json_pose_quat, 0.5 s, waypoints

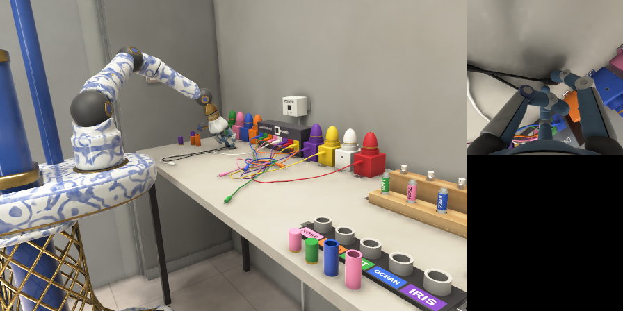R 630 244 13, 41 7 -91, 89 16 42, 29, tips 0 28 102, 17 10 147, -17 10 146. Base. Camera -63 -1060 360, 47 85 -26, 86 -50 -7
{"arm": {"position": [0.630, 0.244, 0.013], "rotation": [0.140, 0.628, 0.748, 0.162], "gripper": 0.029, "thumb": [0.000, 0.028, 0.102], "index": [0.017, 0.010, 0.147], "middle": [-0.017, 0.010, 0.146]}, "base": [0.000, 0.000, 0.000]}

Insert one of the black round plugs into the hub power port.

{"arm": {"position": [0.630, 0.244, 0.011], "index": [0.016, 0.010, 0.147], "middle": [-0.016, 0.010, 0.146]}}
